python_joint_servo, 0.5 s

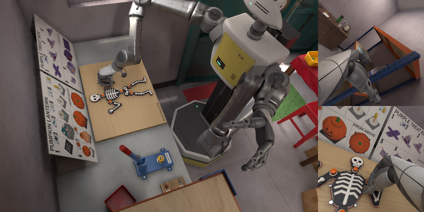R joints 77 69 -111 109 27 -52 122, 676 -340 40, 10 8 -99, 90 -44 6, 0, tips 19 43 120, 20 54 121, 7 47 70, -11 46 62. L joints 63 18 12 136 -24 -115 91, 552 380 575, 99 -14 -2, -14 -99 8, 104, tips 9 10 133, 25 -112 135, 7 -113 135, -11 -113 131. Torso joints 691. Base. Camera 899 434 1108, -34 -40 -85, -85 51 11
right.servo_j([1.352, 1.203, -1.940, 1.908, 0.476, -0.908, 2.125])
right.gripper.move(0.000)
right.move_thumb(0.019, 0.043, 0.120)
right.move_index(0.020, 0.054, 0.121)
right.move_middle(0.007, 0.047, 0.070)
right.move_ring(-0.011, 0.046, 0.062)
left.servo_j([1.101, 0.316, 0.203, 2.365, -0.427, -2.003, 1.590])
left.gripper.move(0.104)
left.move_thumb(0.009, 0.010, 0.133)
left.move_index(0.025, -0.112, 0.135)
left.move_middle(0.007, -0.113, 0.135)
left.move_ring(-0.011, -0.113, 0.131)
torso.move(0.691)
base.move(0.000, 0.000, 0.000)

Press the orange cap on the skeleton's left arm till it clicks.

right.servo_j([1.359, 1.205, -1.940, 1.917, 0.497, -0.915, 2.111])
right.move_thumb(0.018, 0.043, 0.122)
right.move_index(0.019, 0.058, 0.124)
right.move_ring(-0.011, 0.046, 0.063)
left.servo_j([1.106, 0.318, 0.202, 2.360, -0.427, -2.004, 1.590])
torso.move(0.690)
